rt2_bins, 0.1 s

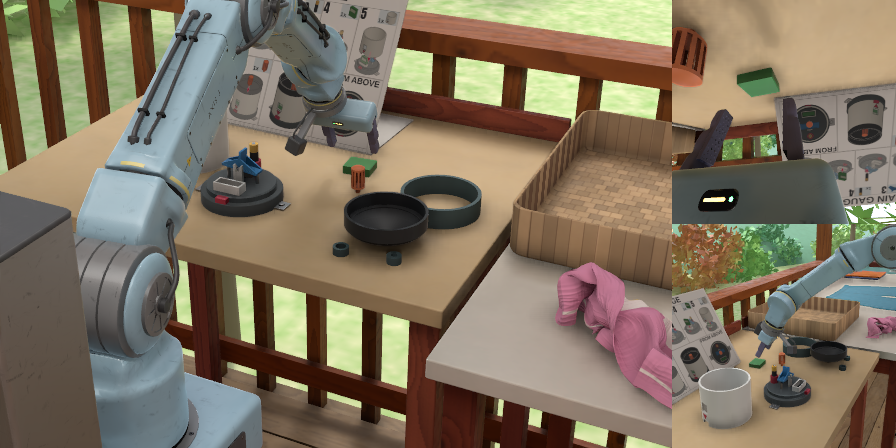R 775 93 864, 45 4 -89, -10 100 0, 63. Camera -670 -627 1572, 79 39 -47, 44 -90 0

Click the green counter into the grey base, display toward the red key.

0 130 127 124 128 126 128 32
